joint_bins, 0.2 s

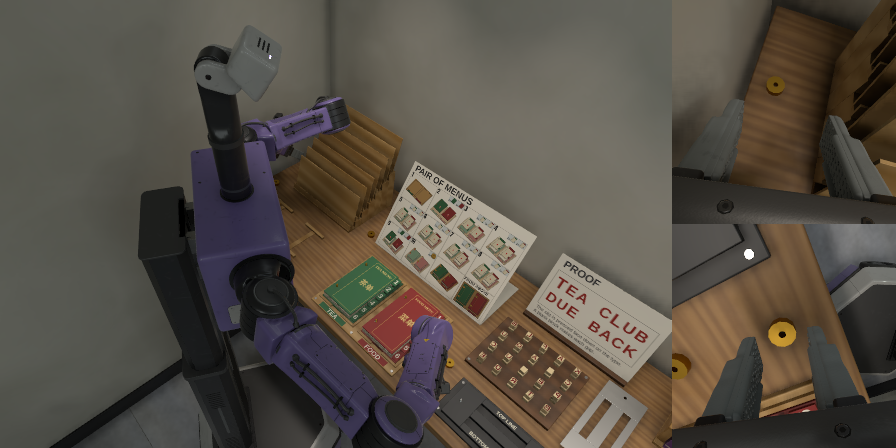R joints 79 64 69 114 50 76 111, 408 -265 45, 0 0 -100, -98 -22 0, 38. L joints 90 19 -56 117 -59 97 -150, 259 649 110, 60 38 -70, 56 -83 3, 62. Torso joints 831. Base. Camera 67 -757 1177, 17 68 -72, 97 -24 0

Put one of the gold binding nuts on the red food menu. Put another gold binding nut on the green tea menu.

128 128 128 128 128 128 128 103 120 131 134 106 134 116 131 169 128 128 128 128
